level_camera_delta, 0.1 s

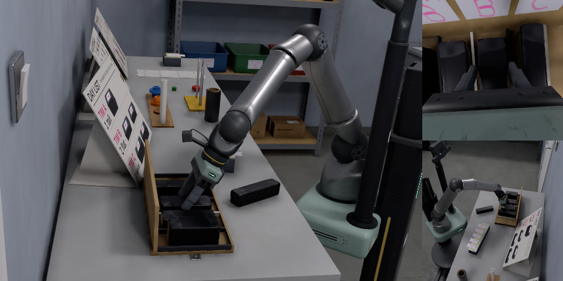R -18 632 1187, -48 87 -8, -17 0 99, 61. Base. Camera 1472, 3 37 93, 100 -8 0

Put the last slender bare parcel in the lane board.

R520477508500499500500 B500500500
